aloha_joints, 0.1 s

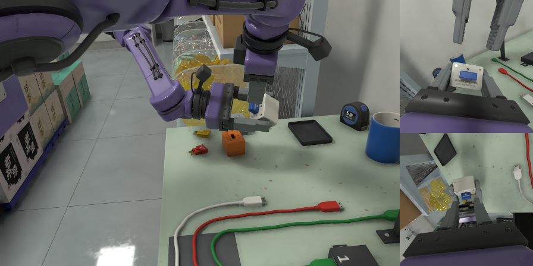R joints 111 4 63 58 124 68 37, 600 95 206, 4 51 -86, -27 -82 -50, 36. L joints 87 48 64 111 -44 63 72, 628 127 139, 96 -26 -9, -27 -83 -50, 64. Torso joints 739. Camera 469 -475 439, 2 87 -49, 100 -6 -6
[1.519, 0.834, 1.108, 1.937, -0.762, 1.096, 1.251, 0.68, 1.932, 0.062, 1.101, 1.019, 2.170, 1.183, 0.645, 0.38, 0.739]

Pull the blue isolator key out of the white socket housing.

[1.519, 0.834, 1.108, 1.938, -0.763, 1.096, 1.251, 0.57, 1.894, 0.027, 1.099, 0.992, 2.165, 1.153, 0.657, 0.38, 0.739]
